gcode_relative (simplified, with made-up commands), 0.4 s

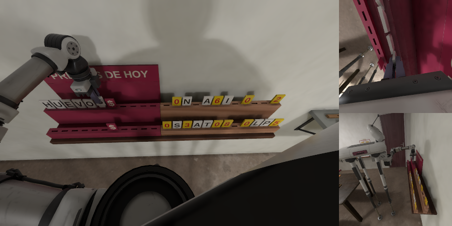R 716 107 1025, 0 -1 -100, 93 -37 0, 5. Base. Head -23 52. Camera 239 -29 1428, 56 -24 -79, -39 -92 0

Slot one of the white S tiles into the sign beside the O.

G91 G1 X-0.1 Y0.6 Z-17.1 A0.0 B0.0 C0.0 S0.0
